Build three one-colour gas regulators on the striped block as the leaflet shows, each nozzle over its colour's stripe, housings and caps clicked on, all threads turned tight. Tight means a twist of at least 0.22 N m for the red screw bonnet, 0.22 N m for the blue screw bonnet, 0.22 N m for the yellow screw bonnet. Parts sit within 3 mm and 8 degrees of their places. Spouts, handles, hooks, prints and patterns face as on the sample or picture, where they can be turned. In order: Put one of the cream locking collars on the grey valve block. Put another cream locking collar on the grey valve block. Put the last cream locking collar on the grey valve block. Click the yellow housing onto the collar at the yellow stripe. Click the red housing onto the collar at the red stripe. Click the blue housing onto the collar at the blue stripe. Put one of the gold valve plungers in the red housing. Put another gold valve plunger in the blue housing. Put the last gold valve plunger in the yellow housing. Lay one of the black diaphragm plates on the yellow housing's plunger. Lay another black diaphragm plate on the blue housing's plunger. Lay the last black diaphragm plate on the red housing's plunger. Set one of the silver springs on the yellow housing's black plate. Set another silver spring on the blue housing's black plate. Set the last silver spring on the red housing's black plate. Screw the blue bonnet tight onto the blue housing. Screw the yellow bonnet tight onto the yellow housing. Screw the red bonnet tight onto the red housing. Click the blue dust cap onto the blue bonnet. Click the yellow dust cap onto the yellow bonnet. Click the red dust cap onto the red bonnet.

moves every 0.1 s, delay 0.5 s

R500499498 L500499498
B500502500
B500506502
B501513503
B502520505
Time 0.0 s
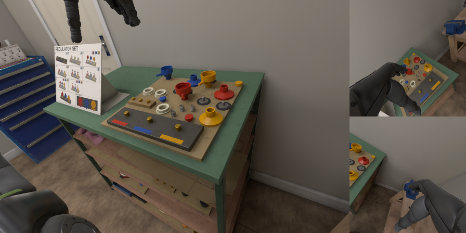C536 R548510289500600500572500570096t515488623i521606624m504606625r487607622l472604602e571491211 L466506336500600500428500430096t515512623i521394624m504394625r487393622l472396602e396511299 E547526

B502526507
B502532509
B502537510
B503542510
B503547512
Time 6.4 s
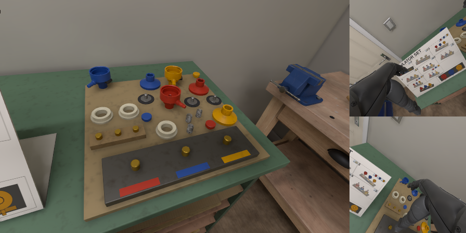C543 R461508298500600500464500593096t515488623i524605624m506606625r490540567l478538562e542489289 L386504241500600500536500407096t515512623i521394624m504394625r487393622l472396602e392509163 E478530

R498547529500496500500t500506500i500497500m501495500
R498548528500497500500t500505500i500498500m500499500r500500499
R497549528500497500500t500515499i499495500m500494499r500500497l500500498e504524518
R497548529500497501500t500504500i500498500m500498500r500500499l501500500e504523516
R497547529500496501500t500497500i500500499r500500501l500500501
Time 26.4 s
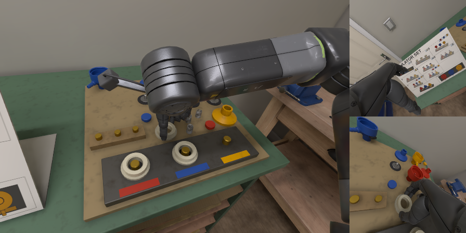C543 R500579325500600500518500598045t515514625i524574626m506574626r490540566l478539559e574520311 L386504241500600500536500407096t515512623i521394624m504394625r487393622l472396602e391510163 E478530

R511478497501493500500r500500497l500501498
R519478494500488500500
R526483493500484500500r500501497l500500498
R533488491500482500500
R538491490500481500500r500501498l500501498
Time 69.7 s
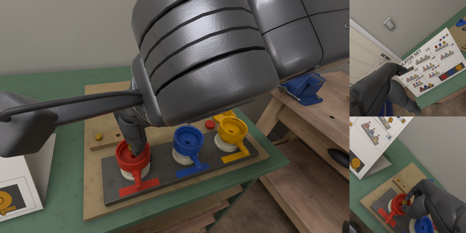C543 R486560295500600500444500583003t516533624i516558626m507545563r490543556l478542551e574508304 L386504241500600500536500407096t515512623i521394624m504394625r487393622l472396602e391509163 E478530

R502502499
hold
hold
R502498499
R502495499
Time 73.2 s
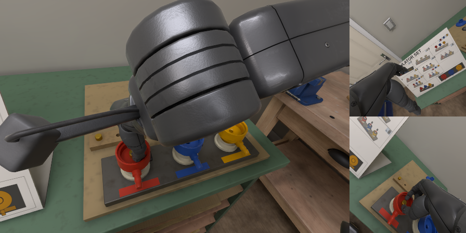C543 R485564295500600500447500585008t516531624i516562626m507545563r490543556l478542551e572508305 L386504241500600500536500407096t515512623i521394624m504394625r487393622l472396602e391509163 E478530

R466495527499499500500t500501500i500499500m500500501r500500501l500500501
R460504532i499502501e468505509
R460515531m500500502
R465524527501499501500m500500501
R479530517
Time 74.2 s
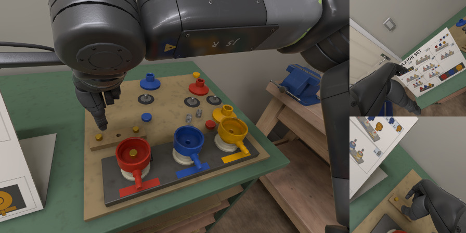C543 R465562311501600499446501584010t515529624i515565626m506543574r490540566l479539560e556510309 L386504241500600500536500407096t515512623i521394624m504394625r487393622l472396602e392509163 E478530

hold
hold
hold
R501504498
R500509496t500503500i501495500
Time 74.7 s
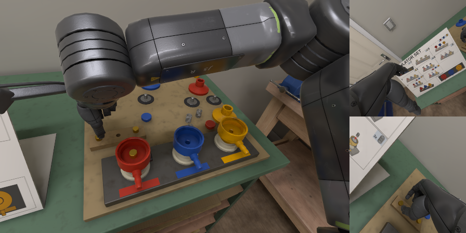C543 R462571313500600500446500584010t515529624i515565626m507543574r490540566l479539560e553515311 L386504241500600500536500407096t515512623i521394624m504394625r487393622l472396602e392509162 E478530

R500512496t500505500i501493500
R500510498i501493500
R501506500t499504500i500497499
Rt500501500i500496499
Rt500506498i501493497m500500499r500500499l500500499
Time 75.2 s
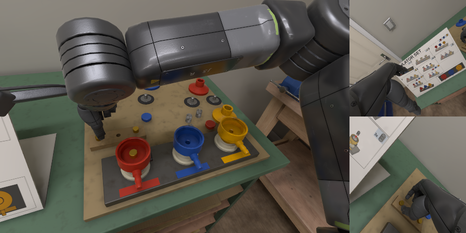C543 R462572312500600500446500584010t515529624i515565626m507543574r490540566l479539560e553515311 L386504241500600500536500407096t515512623i521394624m504394625r487393622l472396602e392509162 E478530

Rt501509497i502490497m500500497r500500497l501500497
hold
Rm500500497r500500497
Rm500500497r500500497l500500497
R501500499m500500497
Rm500500497r500500497
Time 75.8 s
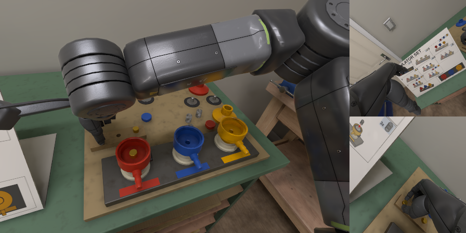C543 R462576312500600500446500584003t515532625i516559626m507543574r490540566l479539560e552517312 L386504241500600500536500407096t515512623i521394624m504394625r487393622l472396602e392509163 E478530

R501495499m500500497r500500497l500501498
R501485499
R503473499m500500497r499501498l500501498e505487493
R507465499e509484491
R518463497e519485491
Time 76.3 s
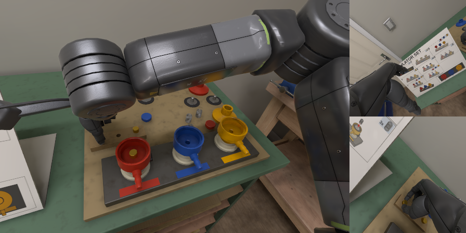C543 R462576312500600500446500584003t515533624i516558626m507543569r491540561l479539555e552517312 L386504241500600500536500407096t515512623i521394624m504394625r487393622l472396602e392509163 E478530

R534467495m500501498r500501498l500501499e534489491
R548475493
R556484493
R557489492t502509497r500502499l500501499
R558492492
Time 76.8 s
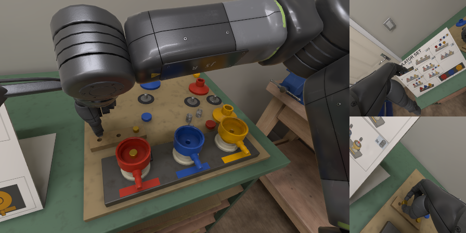C543 R463567312500600500446500584003t515533624i516558626m507544565r490541558l479540552e554512310 L386504241500600500536500407096t515512623i521394624m504394625r487393622l472396602e392509162 E478530

R557493492500499499500e556513483
R557495492e555517479
R548502492e546519481
R533512495
R517514498
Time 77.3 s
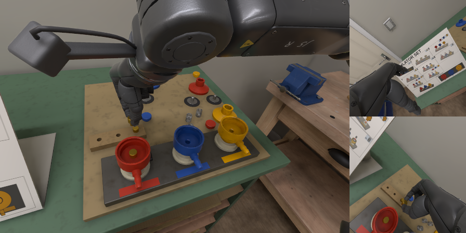C543 R485556308499600500446500584003t515533624i516558626m507545563r490542556l478541551e577511305 L386503241500600500536500407096t515512623i521394624m504394625r487393622l472396602e392509162 E478530

R506511499
R501505500
R500502500
hold
hold
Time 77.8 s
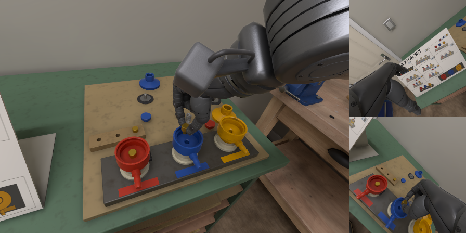C543 R510556305500600501445499584003t516533624i516558626m507545563r490543556l478542551e601520297 L386504241500600500536500407096t515512623i521394624m504394625r487393622l472396602e391509163 E478530

hold
hold
hold
R500500500
hold
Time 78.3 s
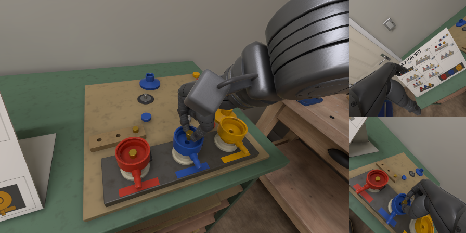C543 R512560305500600500445500584003t516533624i516558626m507545563r490543556l478542551e603523297 L386504241500600500536500407096t515512623i521394624m504394625r487393622l472396602e391509163 E478530

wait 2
R501503499
R501507499
R501509499
R501508500
hold
R501503499
hold
R501502499
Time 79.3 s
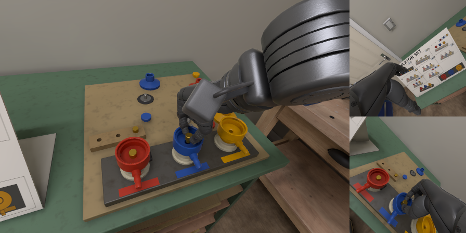C543 R512562305500600500445500583003t516533624i516558626m507545563r490543556l478542551e603523297 L386504241500600500536500407096t515512623i521394624m504394625r487393622l472396602e391509163 E478530

hold
R501500499
R501496498
hold
R501501499
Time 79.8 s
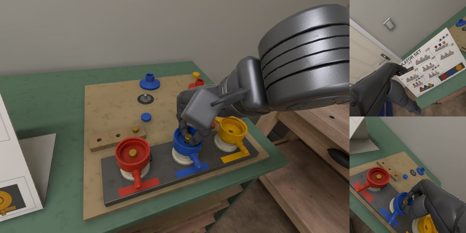C543 R512563305500600500445500584003t516534623i516559626m507545563r490543556l478542551e603524297 L386504241500600500536500407096t515512623i521394624m504394625r487393622l472396602e391509163 E478530

R501504499
R501504499
hold
hold
R501499500
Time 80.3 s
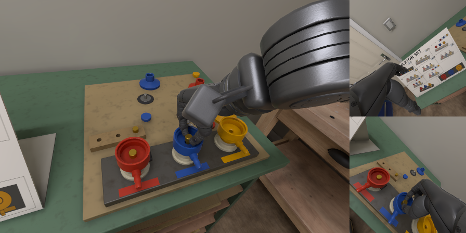C543 R512562305500600500445500584003t516534624i516558626m507545563r490543556l478542551e603524297 L386504241500600500536500407096t515512623i521394624m504394625r487393622l472396602e391509163 E478530

R501496500t501507499
hold
R500500501
R500503501
R500504501
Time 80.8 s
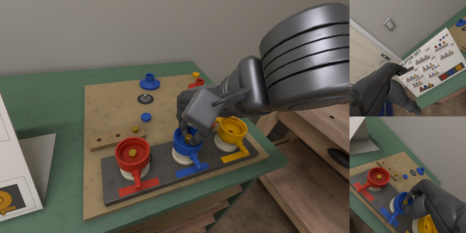C543 R512563305500600500445500584003t516534623i516559626m507545563r490543556l478542551e603524297 L386504241500600500536500407096t515512623i521394624m504394625r487393622l472396602e391509163 E478530

R501503500
hold
hold
hold
R500499499500502500500t500504499i500495499
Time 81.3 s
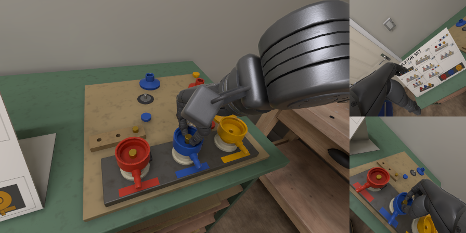C543 R511563305500600500445500584003t516533624i516558626m507545563r490543556l478542551e603524297 L386504241500600500536500407096t515512623i521394624m504394625r487393622l472396602e391509163 E478530

R500499500500503500500t500500499i500499500
Rt500499500i500501500
Rt500498500i500501500
Rt500498500i500502499
Rt500497500i500503500
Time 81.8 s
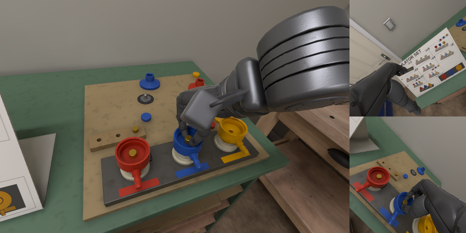C543 R511564305500600500445500584003t516533624i516558626m507545563r490543556l478542551e603524298 L386504241500600500536500407096t515512623i521394624m504394625r487393622l472396602e391509162 E478530

R501500499t500494500i499508500m500500503r500498504l500499503
R501498499t500493500i499507500m500500505
R501489499t499492501m500499504r500498507l501498506
R500478500t499494501i499503500m499499507l500499503e499489495
R493476503t500501500i500498500m499499507r500499506l501498505
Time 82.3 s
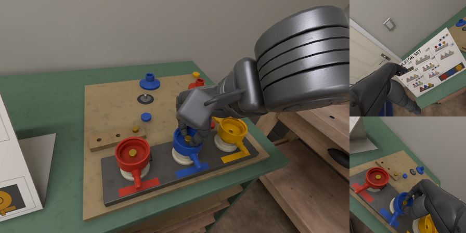C543 R511564305500600500447500585007t516530624i516560626m507545563r490543556l478542551e602524298 L386504241500600500536500407096t515512623i521394624m504394625r487393622l472396602e391509163 E478530

R485481508t501509498i501492498m500500504r500500502l501499502
R473494514t500504500i500499500m500501503r500500503l501499503
R464505519t500503500i500499500m500500501r500500501l500500501
R459513521t500504499i500497499m500500498r500500498l500501499
R460516520500500501500t499500500i499500500m500500501r499500500l500500501
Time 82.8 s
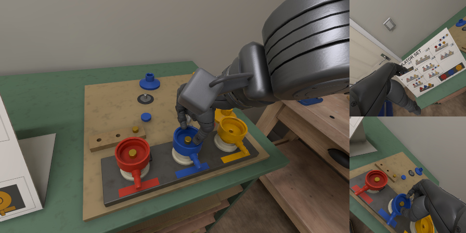C543 R511558305500600500447500585016t515524625i515567625m506543570r490541563l478540556e602522297 L386504241500600500536500407096t515512623i521394624m504394625r487393622l472396602e391509162 E478530

R463519518i499502501m500500501r500500501e465499515
R467521517
R478521512t500498501
R489520506
R497514501
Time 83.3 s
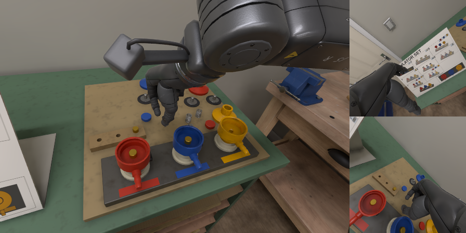C543 R495559313501600500447501585005t516532623i516561624m506543573r490540565l479539558e588517304 L386504241500600500536500407096t515512623i521394624m504394625r487393622l472396602e391509162 E478530

R501508499
R502503499
R502501500
R501500500
hold
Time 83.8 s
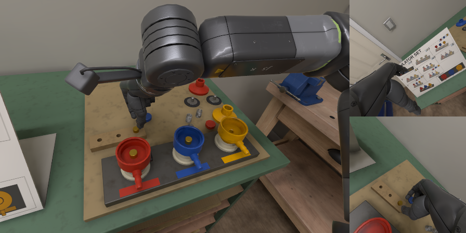C543 R482569320500600499447501585010t515529625i515565626m506543574r490540566l479539560e575518310 L386504241500600500536500407096t515512623i521394624m504394625r487393622l472396602e392509162 E478530

hold
hold
hold
hold
R502499499
hold
